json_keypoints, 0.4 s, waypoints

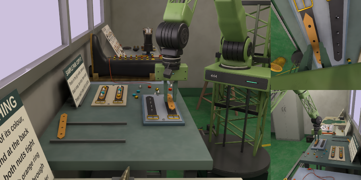R 794 27 832, -1 -1 -100, 62 -78 0, 21. Base. Camera 1618 528 1181, -74 -60 -30, -63 78 0
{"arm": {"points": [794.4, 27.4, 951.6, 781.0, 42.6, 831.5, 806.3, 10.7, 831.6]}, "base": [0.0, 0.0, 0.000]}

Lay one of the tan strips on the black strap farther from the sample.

{"arm": {"points": [793.6, 26.5, 936.6, 781.8, 41.7, 816.6, 805.8, 12.0, 816.5]}, "base": [0.2, 0.0, 0.000]}
